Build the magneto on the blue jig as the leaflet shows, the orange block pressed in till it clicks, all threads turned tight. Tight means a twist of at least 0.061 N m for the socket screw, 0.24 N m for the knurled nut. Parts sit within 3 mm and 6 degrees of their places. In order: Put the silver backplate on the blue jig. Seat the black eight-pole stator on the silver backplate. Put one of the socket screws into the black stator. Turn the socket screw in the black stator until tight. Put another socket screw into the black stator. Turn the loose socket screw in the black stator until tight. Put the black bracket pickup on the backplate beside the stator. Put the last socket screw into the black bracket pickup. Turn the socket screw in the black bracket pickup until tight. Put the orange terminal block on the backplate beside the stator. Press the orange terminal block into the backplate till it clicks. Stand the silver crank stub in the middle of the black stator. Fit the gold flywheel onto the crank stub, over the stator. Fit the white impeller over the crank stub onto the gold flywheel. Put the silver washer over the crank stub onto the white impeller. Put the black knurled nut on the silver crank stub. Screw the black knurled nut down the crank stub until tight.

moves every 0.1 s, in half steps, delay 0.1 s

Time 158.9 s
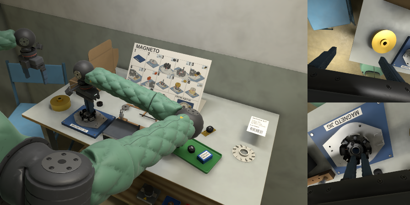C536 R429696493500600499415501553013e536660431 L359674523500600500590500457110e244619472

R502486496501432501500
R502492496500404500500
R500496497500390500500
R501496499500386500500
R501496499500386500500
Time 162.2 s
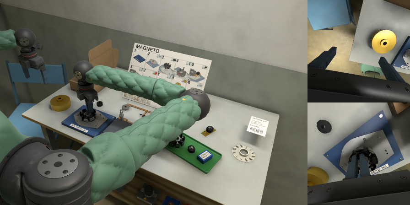C536 R429696493500600500539500408007e540642434 L359673523500600500590500457110e244619471

R500496497501610499500
R500496497500608500500
R500496497501610501500
R500496497501608501500
R502496496500610500500
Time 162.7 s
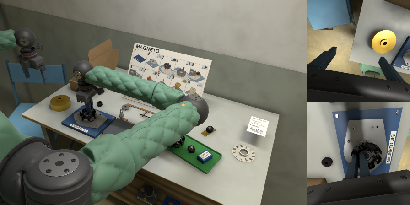C536 R429696493500600500442500418007e539648433 L359674523500600500590500457110e244619471

R500496497500608500500
R500496497500610500500
R500496497500612500500
R500496497500614500500
R500496497500612500500
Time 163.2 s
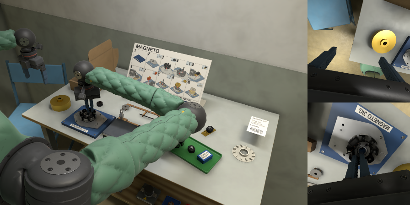C536 R429696493500600500400500498007e538655432 L359673523500600500590500457110e244619471

R500496497500614500500
R502496496500598500500
R500496497500554500500
hold
R500496497500502500500
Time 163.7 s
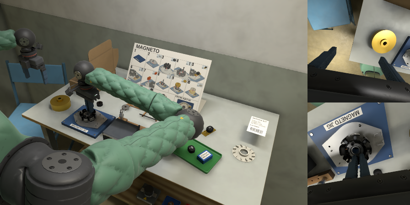C536 R429697493500600500420500560007e537661431 L359673523500600500590500457110e244619471

hold
hold
R500496497500500500510
R500496497500500500506
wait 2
R500494497500492500500e495492507
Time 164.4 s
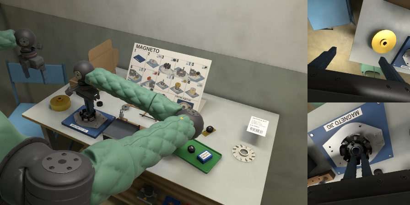C536 R429696493500600500420500560013e536661431 L359673523500600500590500457110e244619471

R500488497500470500500e507452513
R500484497500444500500e509442513
R501486499500416500500
R502494496500394500500
R502498496500390500500
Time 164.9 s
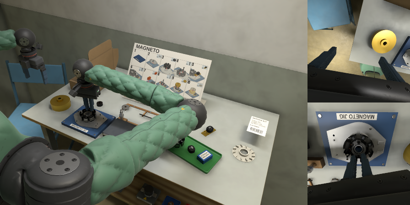C536 R429694493501600500400501504013e539650433 L359674523500600500590500457110e244619472

R501498499500386500500
R501498499499386501500
R500498497499384501500
R500496497501386501500
R500496497501388501500
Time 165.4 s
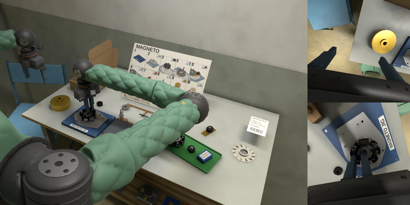C536 R429695493500600500447500415013e540643434 L359674523500600500590500457110e244619472

R501496499500388500500
R501496499500388500500
R500498497500392500500
R500498497500390500500
R500496497500390500500
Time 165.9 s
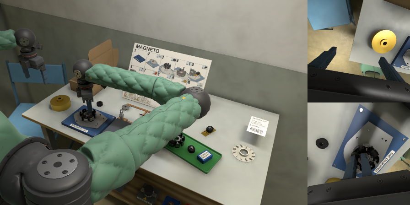C536 R429695493500600500553500415013e540638434 L359674523500600500590500457110e244619472

R500496497500390500500
R500498497500404500500
R501502499500434500500
R501504499500464500500
R500504497
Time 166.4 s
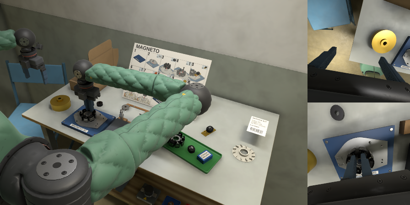C536 R429696493500600500593500463013e540635435 L359674523500600500590500457110e244619472

R500504497
R502502496500500500500
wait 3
R500496497500500500487
hold
hold
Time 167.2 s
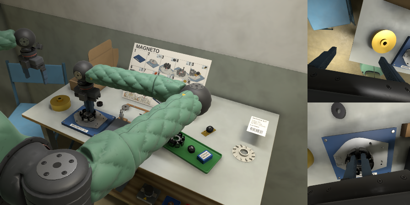C536 R429696493500600500593500463013e540635435 L359674523500600500590500457110e244619472

hold
hold
hold
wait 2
R501498499501516501500
R501498499500558500500
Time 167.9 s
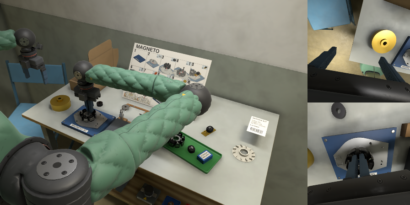C536 R429696493500600500592500462006e541636435 L359674523500600500590500457110e244619472

R501498499500594500500
R500498500500608500500
R500498500500608500500
R501498499501608499500
R501498499503608500500
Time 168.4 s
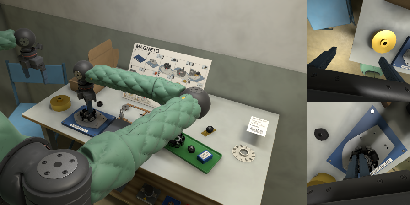C536 R429696493500600499530499405006e540640434 L359673523500600500590500457110e244619472

R500498497501610501500
R500498497500610500500
R500498497500610500500
R500498497500610500500
R500498497500610500500
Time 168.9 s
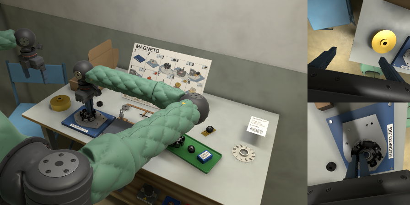C536 R429696493500600500435500424006e539647433 L359674523500600500590500457110e244619472

R500498497500608500500
R500498497500612500500
R500498497500616500500
R500498497500614500500
R500498497500612500500
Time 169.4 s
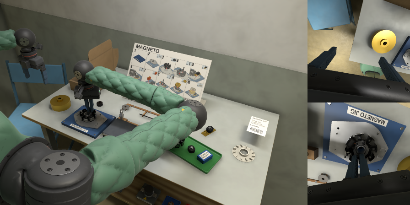C536 R429696493500600500404500527006e538654432 L360673523500600500590500457110e244619471

R500498497500580500500
R500498497500538500500
hold
hold
R500498497500500500510
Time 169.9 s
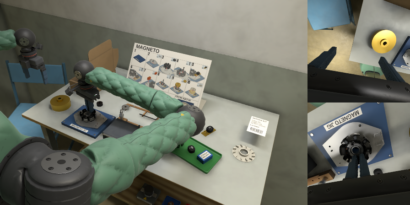C536 R429696493500600500420500560007e537657432 L359674523500600500590500457110e244619471

R500498497500500500506
hold
hold
hold
R500492497
R500486497
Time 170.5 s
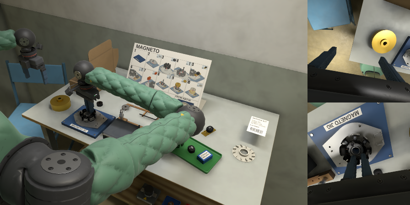C536 R429696493500600500420500560013e537657432 L359674523500600500590500457110e244619472

R500484497
R500484497
R501488499
hold
hold
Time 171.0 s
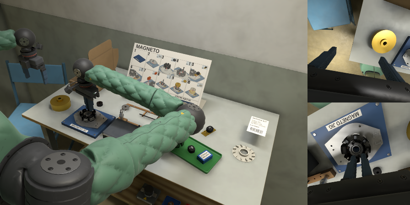C536 R429693493500600500420500560013e537656432 L359674523500600500590500457110e244619472

hold
R503482497500500500533
R510466496
R536450492500502500500e527446494
R564444487500504500500e555420477
R593452486501506501500e569442453
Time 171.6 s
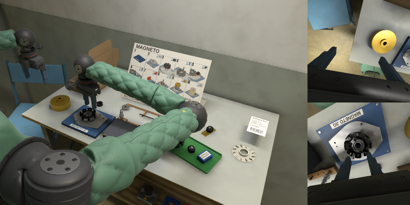C536 R436685492500600500421500561046e544645430 L359674523500600500590500457110e244619472

R611468482500506500500
R622484483500506500500
R624492481500506500500
R624498481500506500500
R628498480499508499500
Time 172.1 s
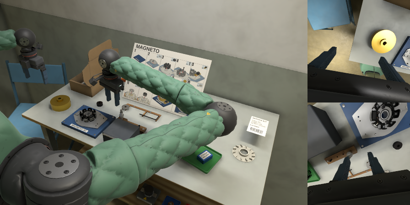C536 R468680488500600500424500565046e565641408 L360673523500600500590500457110e244619471

R625498480499508499500
R624498481500508500500
R627498481500508500500
R627496481500506500500e540490420
R627496481501506499500e534486425
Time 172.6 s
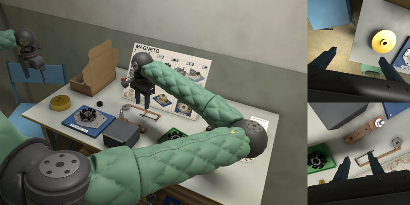C536 R502681484500600500429500571046e579639384 L360673523500600500590500457110e244619471

R627498481501508499500e530492426
R627498481500508500500e526494430
R628498480500506500500e520494439
R628498480500506500500e518492440
R625498480500508500500
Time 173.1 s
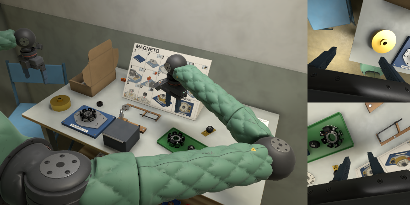C536 R536681479499600500434500575046e586635363 L360673523500600500590500457110e244619471

R621500481501508499500
R614510482500506497500
R603522485499506499500
R586532487500506500500
R563544489
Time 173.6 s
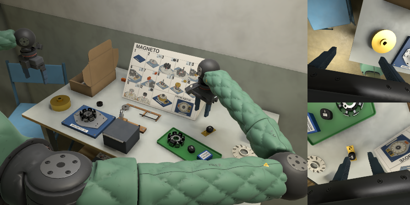C536 R563684476500600499438500579046e589636351 L360673523500600500590500457110e244619471

R541548492
R520538495
R506524497
R501510499
hold
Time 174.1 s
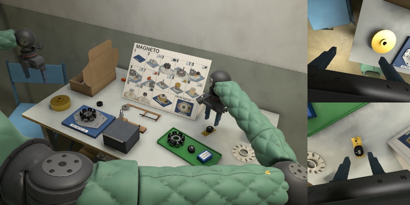C536 R571695475500600500439500579046e589638349 L360673523500600500590500457110e244619471

R499498499
hold
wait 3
R497496500
hold
hold
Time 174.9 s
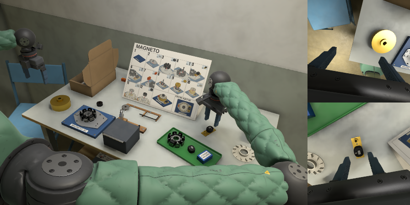C536 R570695475500600500439500579046e589639350 L360673523500600500590500457110e244619471

hold
R500512497
R502526496e498504510
R502538496e497512511
R502542496e495520510
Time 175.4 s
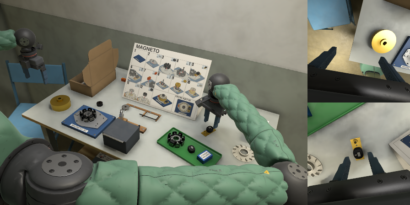C536 R571700475500600500439500579046e588639349 L360673523500600500590500457110e244619471

R500534497e495518513
R500520497
hold
hold
hold
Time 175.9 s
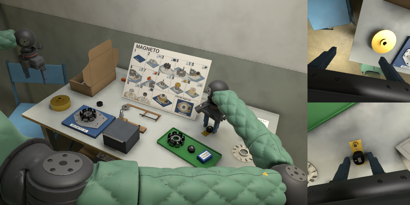C536 R571705475500600500439500579046e588641349 L360673523500600500590500457110e244619471

R500498497500502500460
R500498497500502500460
R500498500500500500460
R500498500500500500472
hold
hold
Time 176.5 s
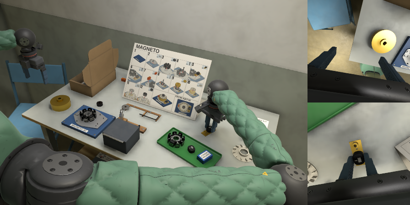C536 R571705475500600500439500580027e588641350 L360673523500600500590500457110e244619471

R500494497
R500486497
R500468497
R499450499
R499438499
R500440497
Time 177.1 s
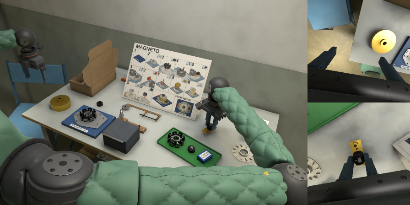C536 R571698475500600500439500580027e589639349 L360673523500600500590500457110e244619471

R500452497
R500466500
R499480499
R500490497
hold
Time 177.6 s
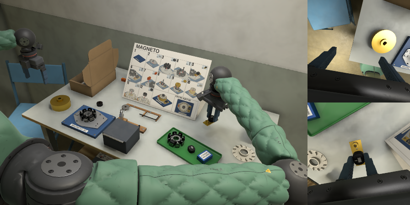C536 R571689475500600499439500580027e589636349 L360673523500600500590500457110e244619471

hold
hold
R496482498
R487466498501498499500
R457452501501494499500
R426450502500492500500e497486530
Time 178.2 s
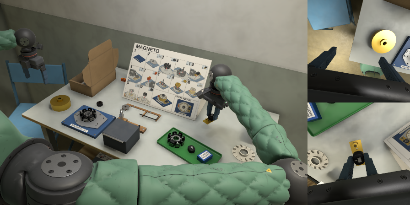C536 R567683475500600500438500578027e589635350 L360673523500600500590500457110e244619471

R399460506500490500500
R382474505499490501500
R375488506499488501500
R372494506500488500500
R372498506501488501500
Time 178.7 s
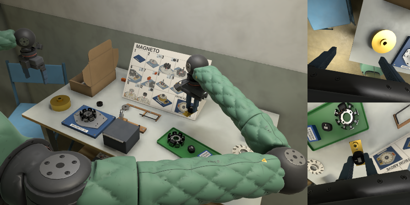C536 R539678477501600500431501572027e587635362 L359673523500600500590500457110e244619471

R370498506501488501500e478508574
R371496504499486501500
R370496506499486501500
R372498506500488500500
R371498504501488501500
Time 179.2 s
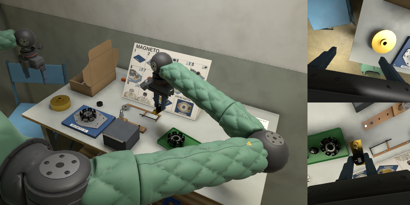C536 R504678479500600500423501564027e580637382 L359674523500600500590500457110e244619471

R374496504501488501500
R372498506500488500500e451510594
R372498506500488500500e443506598
R375498506500488503500e438508595
R382504505500488503500
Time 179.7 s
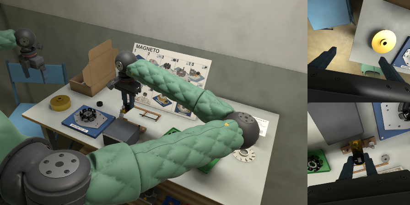C536 R470678481501600500416500555027e566639406 L359674523500600500590500457110e244619471

R392510504500488500500
R408524500500490500500
R425534501501494501500
R452542501501496501500
R472548499
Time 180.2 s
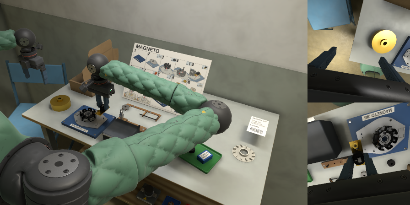C536 R444684482500600500412500548027e553644421 L359674523500600500590500457110e244619472

R489546500
R497542497
R500532497
R500518497
R500508497500498500500
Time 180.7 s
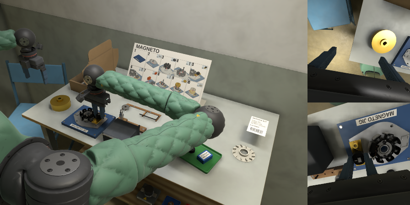C536 R442696482500600500412500547027e552650421 L359673523500600500590500457110e244619471

hold
hold
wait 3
R503496497
hold
hold
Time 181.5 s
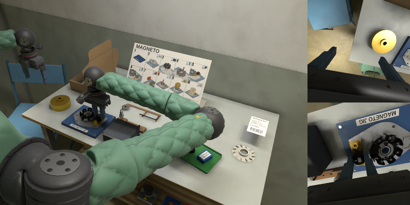C536 R442697482500600500411500546027e552650421 L359674523500600500590500457110e244619471

hold
R500506497
R500514497500502500500
R500514497
R501508499
R501504499
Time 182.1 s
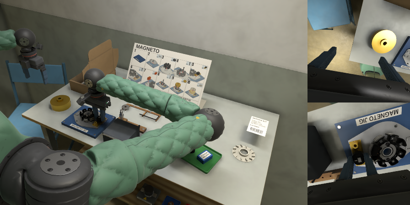C536 R442700482500600500412500547027e552652420 L359674523500600500590500457110e244619471

hold
hold
R500498497503500500510
R500498497503500500508
R500498497500500500500
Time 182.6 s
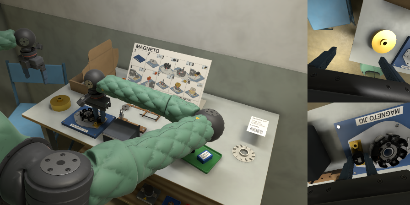C536 R442700482500600500412500547035e552652420 L359674523500600500590500457110e244619471

hold
R501490499
R501474499
R507450496500494500500
R520426492500480500500
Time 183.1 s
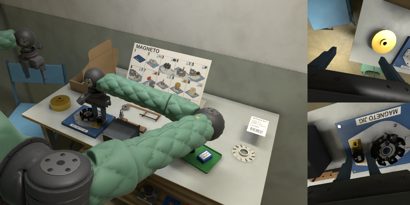C536 R443693482500600500410500544035e552650421 L359674523500600500590500457110e244619471

R544422489501458501500
R571440486500432500500
R584464485500420500500
R577482486500426500500
R564492487500436500500e536482456
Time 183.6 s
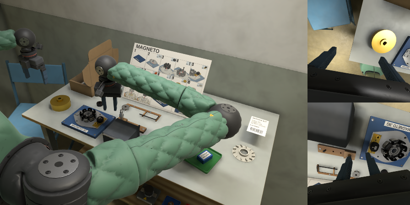C536 R461682479500600500401500484035e564640409 L360673523500600500590500457110e244619471

R554496491500446500500
R557498491500444500500
R571504486500430500500
R581512485500422500500
R579520485500424500500
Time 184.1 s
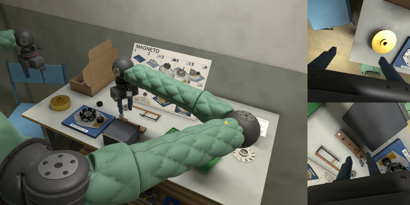C536 R477684477500600500424500435035e574637395 L359673523500600500590500457110e244620471

R566530486500436500500
R547538489500454500500
R527536494500472500500
R511526498500488500500
R503516497501496499500
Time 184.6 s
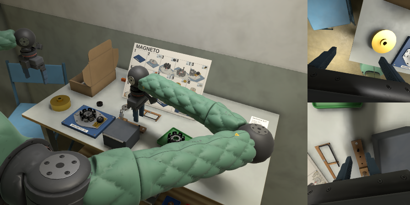C536 R488693475499600500453499412035e578640386 L359674523500600500590500457110e244620471

hold
R500498497500500500500
hold
hold
R501508499500500500481
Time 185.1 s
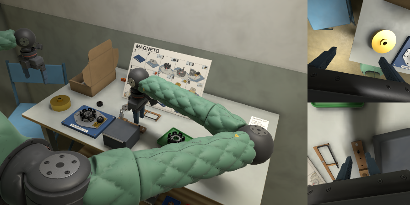C536 R488693475500600500453500411035e578640386 L360673523500600500590500457110e244620471

R501522499e497506506
R502532496e496512504
R502534496
R501526499
R501516499
